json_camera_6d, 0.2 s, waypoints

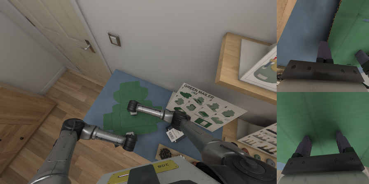R -42 167 833, 0 36 93, 15 92 -36, 70. L -56 357 729, -2 27 96, -14 -95 26, 0. Base. Head -12 69. Camera 852, 0 -36 -93
{"right": {"position": [-0.042, 0.167, 0.833], "rotation": [0.989, -0.138, 0.058, 0.150, 0.922, -0.356], "gripper": 0.070}, "left": {"position": [-0.056, 0.357, 0.729], "rotation": [-0.990, 0.133, -0.053, -0.142, -0.954, 0.264], "gripper": 0.000}, "base": [0.000, 0.000, 0.000], "head": [-0.201, 1.200]}

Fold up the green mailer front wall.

{"right": {"position": [-0.037, 0.179, 0.846], "rotation": [0.991, -0.127, 0.047, 0.136, 0.923, -0.359], "gripper": 0.070}, "left": {"position": [-0.053, 0.374, 0.738], "rotation": [-0.990, 0.133, -0.055, -0.139, -0.983, 0.120], "gripper": 0.000}, "base": [0.000, 0.000, 0.000], "head": [-0.202, 1.200]}
